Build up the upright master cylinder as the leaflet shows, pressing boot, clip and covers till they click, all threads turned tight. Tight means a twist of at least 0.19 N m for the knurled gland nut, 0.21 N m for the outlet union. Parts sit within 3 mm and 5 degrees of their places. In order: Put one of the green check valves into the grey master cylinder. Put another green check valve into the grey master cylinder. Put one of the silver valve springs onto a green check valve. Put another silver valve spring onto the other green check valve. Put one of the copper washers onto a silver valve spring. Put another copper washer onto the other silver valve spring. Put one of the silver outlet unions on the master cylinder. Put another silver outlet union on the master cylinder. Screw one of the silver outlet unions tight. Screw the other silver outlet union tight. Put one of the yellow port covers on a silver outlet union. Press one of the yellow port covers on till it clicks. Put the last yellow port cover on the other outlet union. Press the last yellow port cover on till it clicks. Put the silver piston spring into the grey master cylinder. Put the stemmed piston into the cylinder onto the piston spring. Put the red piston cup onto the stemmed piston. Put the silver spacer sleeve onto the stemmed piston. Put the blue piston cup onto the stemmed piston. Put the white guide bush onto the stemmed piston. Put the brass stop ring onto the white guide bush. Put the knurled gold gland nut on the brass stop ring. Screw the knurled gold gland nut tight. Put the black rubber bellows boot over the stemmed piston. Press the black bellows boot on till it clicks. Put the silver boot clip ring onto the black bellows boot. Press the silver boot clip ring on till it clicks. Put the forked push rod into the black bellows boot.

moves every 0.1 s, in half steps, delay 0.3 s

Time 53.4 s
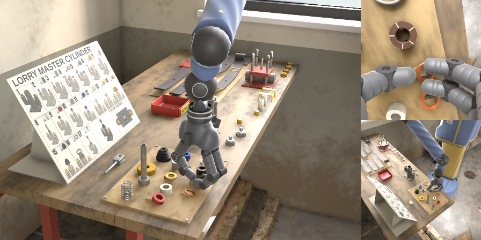C525 R514656494500600500574500432014t500479658i515516660m485515660e548522585

R502498498t500500499
hold
hold
R500478498
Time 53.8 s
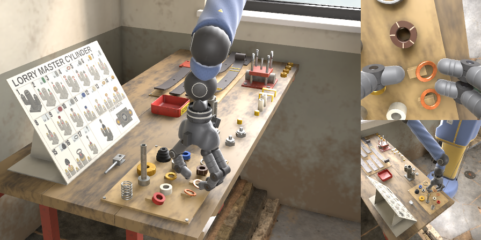C525 R513656494500600500574500432041t500467659i515531660m485531660e548521585

R499460496
R494454489
R490462484
R492478487
R497492493
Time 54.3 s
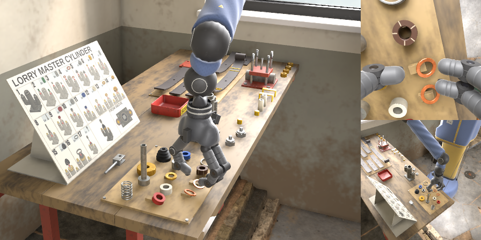C525 R513652493500600499574499432040t500468659i515531660m485531660e549519585

hold
hold
R512512498507498509500t500501500
R523528498511496518500t500503499i500498499m500499499
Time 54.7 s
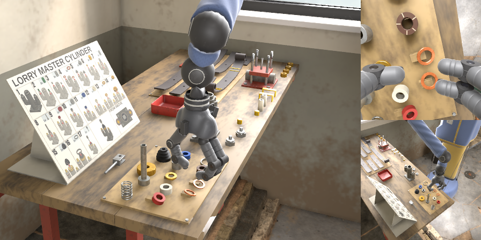C525 R511648492500600500574500432040t500468659i515531660m485531660e549517583

R527534496513494520500t500502500i500498500m500498500
R518532501511494518500t500502500i500499500m500499500
R510526500510494516500t500502499i500498500m500498500
R504520501506496511500t500499500i500500501m500500501
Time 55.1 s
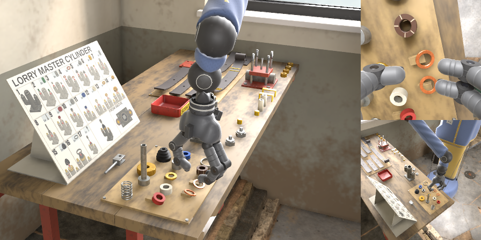C525 R514652492492600504575509434038t500469658i515530660m485530659e549517579

R502512500t500501500i500499500m500499500
Rt500499501
hold
hold
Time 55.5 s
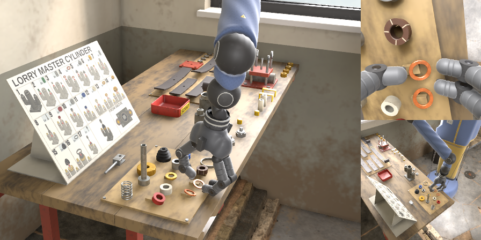C525 R515657492483598510575519437035t500471658i515529660m485529660e549518575

Rt500505500i500496501m500495501
hold
Ri500496501m500495500
Rt500503500i500495500m500495500
Rt500497500i500495500m500495500
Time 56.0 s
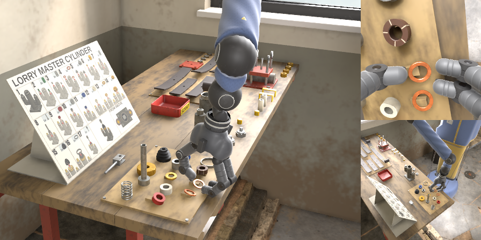C525 R515657492483598510575519437031t500473659i515527660m485526660e549518575

Rt500497500i500495500m500495500
Ri500496501m500495500
Ri500496501m500495500
Ri500495500m500495500
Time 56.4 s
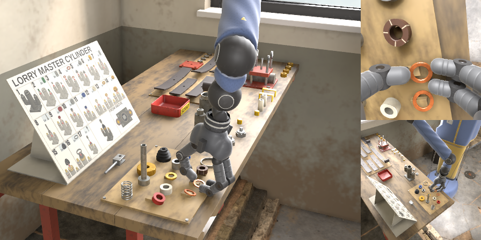C525 R515658492483598510575520437024t500474659i515521660m485520660e549518575

Ri500495500m500495500
Rt500503500i500499500m500499500
Rt500506499i500499499m500499499
Rt500507498i500498498m500498498
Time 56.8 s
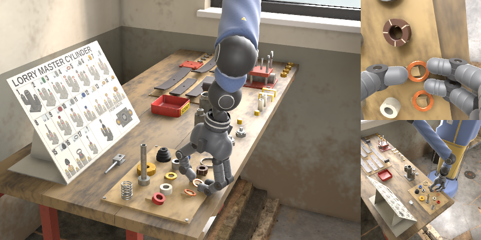C525 R515658492483598510575520437021t500472659i515516661m485515661e549518574

hold
hold
Rt500504499
hold
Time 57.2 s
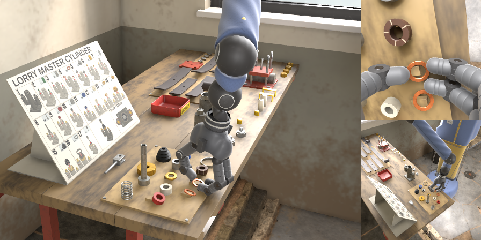C525 R515657492482598510575520437020t500474659i515516661m485515661e549518575

hold
R505480505e503484505
R510460516
R512446540500496498500
R516448565499494494500
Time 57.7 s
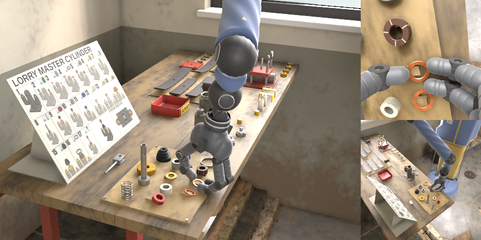C525 R515657492482598510575520437020t500474659i515517661m485516661e549518574

R515448581499494494500
R514450589499494494500e519460594
R514450589499492494500e523460593
R514450589499492494500e527464594
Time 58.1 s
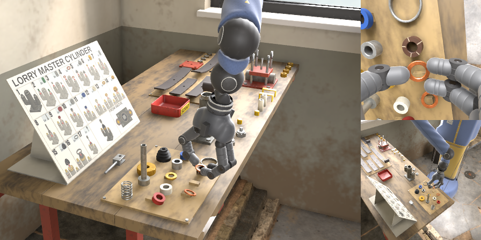C525 R518648500484598509577518439020t500474659i515517661m485516661e551510584

R516450590499492492500e531468594
R514450589499494492500e535470595
R514448589499494494500e540472594
R514450587499492494500e542474590
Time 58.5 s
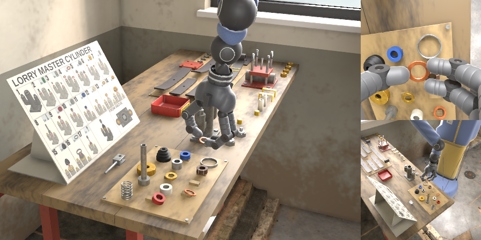C525 R521638520487599507581515443020t500474659i515517661m485516661e556501605

R516450590499492494500e546474589
R516450590499494494500e549476587
R516450590499494494500e553478586
R514450587499492494500e554480580
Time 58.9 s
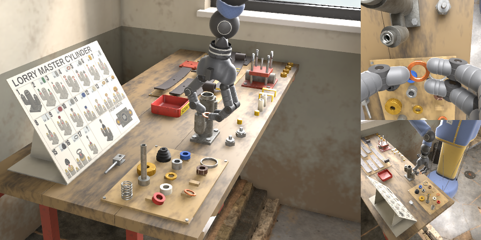C525 R524626541491600504585510449020t500474659i515517661m485516661e568492630

R516452588499492494500e556484578
R514456587499494494500e557488574
R513488581499494494500e544506564
R513524571499492494500
